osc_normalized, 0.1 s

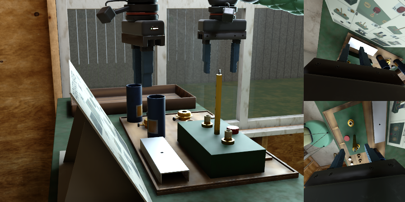R 696 307 249, 0 0 -100, 92 38 0, 60. L 852 511 252, 0 0 -100, 61 -79 0, 29. Camera 690 1215 388, 19 -95 -24, -98 -20 -1

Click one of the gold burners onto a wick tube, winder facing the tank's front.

[0.077, -0.141, 0.004, 0.000, -0.001, -0.033, -0.10, -0.002, 0.003, 0.000, 0.000, 0.000, 0.000, 0.47]
